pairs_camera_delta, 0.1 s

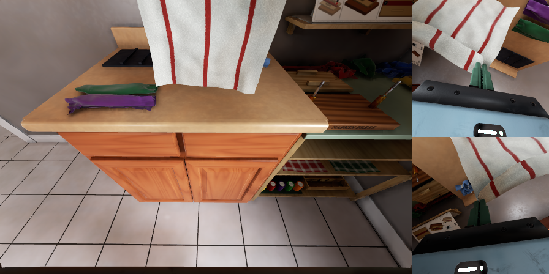R 146 -300 149, -18 -8 98, -96 -18 -19, 2. L -98 -297 158, 21 -8 97, -97 13 22, 2. Base. Head 0 49. Camera 1157, 0 -66 -75

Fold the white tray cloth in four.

R: position x=-1 y=+9 z=+12 rotation rx=-0.1 ry=-0.1 rz=+0.1 grip=-2 | L: position x=-1 y=+13 z=+17 rotation rx=-0.1 ry=+0.0 rz=+0.0 grip=-2 | head pan=+0.1 tilt=+0.0
